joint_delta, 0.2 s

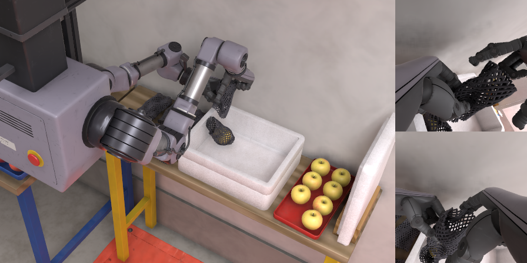R joints 38 -10 95 -4 -102 13, 605 -183 249, -12 21 -97, 98 -12 -15, 96, tips 15 -13 123, 26 105 125, 5 106 125, -11 40 66, -27 37 59. L joints 52 -17 35 62 -70 9, 606 -156 193, -52 -84 -18, -85 47 25, 3, tips 14 -36 124, 21 -55 125, 5 -54 125, -11 -40 64, -27 -38 58. Torso joints 518. Base. Camera -650 -794 1376, 63 36 -69, 53 -85 3

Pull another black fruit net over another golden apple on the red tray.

R481495492494527498500t500500501i500500500m500500500r500500500l500500500 L505501490503503496498t500499500i500501500m500501499r500500499
